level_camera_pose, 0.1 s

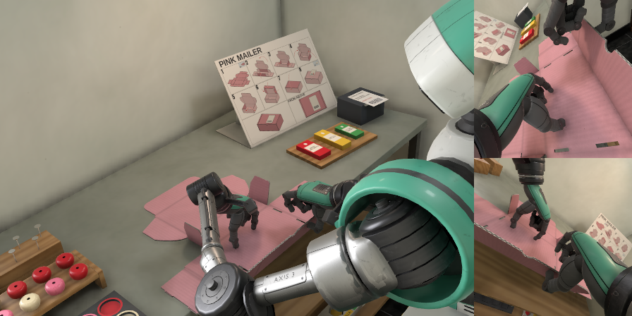R 81 752 984, -29 92 27, -67 -39 63, 27, tips 17 17 107, 16 75 108, 6 43 74, -10 41 66, -21 39 59. L -54 792 994, 0 100 1, -55 1 -84, 43, tips 14 -7 124, 15 -86 125, 6 -43 73, -10 -41 64, -22 -40 58. Base. Camera 808, -5 50 86, 100 9 0
R520688496471592527433461563027t500500500i500500500m500500500r500500500l500500500 L487698498500600501445501416043t500500500i500500500m500500500r500500500l500500500 B500500500

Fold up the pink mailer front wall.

R514687502475594522431467565024t499503498m500500499l499500500 L486702498500600499445499416045t501501500i500498500
